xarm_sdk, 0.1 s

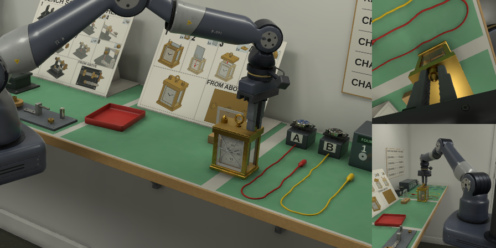R 564 -390 137, -2 1 -100, -100 -7 1, 16. Camera -561 -1279 697, 66 66 -37, 72 -69 6
arm.set_servo_cartesian([564.5, -389.6, 137.0, 179.1, 0.5, -85.9])
arm.set_gripper_position(120)

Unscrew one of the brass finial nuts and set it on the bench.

arm.set_servo_cartesian([564.7, -388.9, 137.6, 179.4, 0.7, -59.3])
arm.set_gripper_position(0)
